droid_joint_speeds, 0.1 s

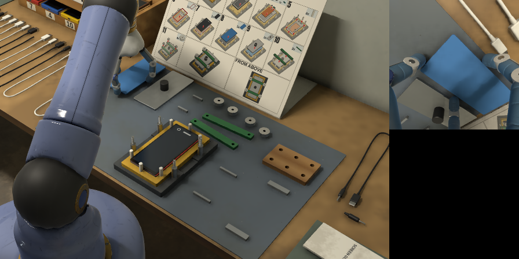R joints -23 56 21 64 -20 63 30, 556 333 22, 0 0 -100, 97 25 0, 90, tips 0 -53 146, 46 27 147, -46 26 147. Torso joints 474. Base. Camera -268 -530 865, 60 47 -65, 63 -78 2

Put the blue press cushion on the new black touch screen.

[0.00, 0.00, 0.00, 0.00, 0.00, 0.00, 0.00, 0.38, 0.000, 0.031, 0.000, -0.027, -0.016, 0.000, 0.024, -0.014, 0.000, 0.000, 0.000, 0.000, 0.00]
